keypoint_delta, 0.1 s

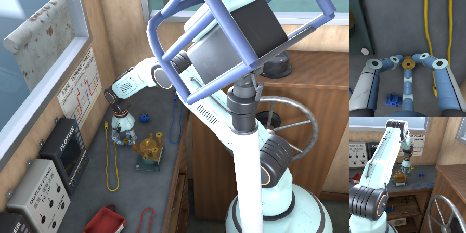R -260 993 998, 0 100 -1, -80 0 60, 21, tips 0 -18 146, 17 9 147, -15 9 146. Base. Camera 1010, -4 66 75, 100 5 0

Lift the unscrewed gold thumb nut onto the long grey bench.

R500500500504501497497501503t500498500i502501500m498502500 B500500500
